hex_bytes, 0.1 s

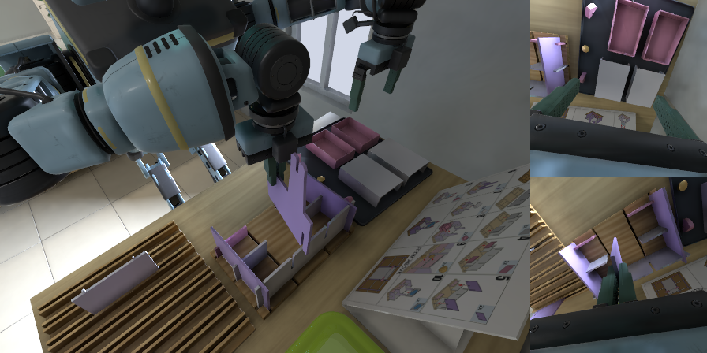R 5 348 322, 1 100 1, 90 -1 43, 4. L 230 323 539, 0 100 0, 81 0 58, 110. Base. Camera 1322, -3 73 68, 100 4 0

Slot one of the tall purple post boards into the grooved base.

8458BC80B8018026F2FFF800800800800800800000800800800
